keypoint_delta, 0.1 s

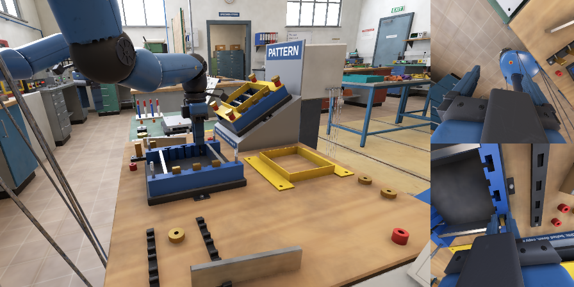R -63 237 703, 0 100 0, -30 0 95, 19. L -464 137 855, 0 100 0, 80 0 -60, 94. Base. Camera 313, -1 34 94, 100 4 0

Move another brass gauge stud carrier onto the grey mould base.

R500497500 L500500500 B500500500
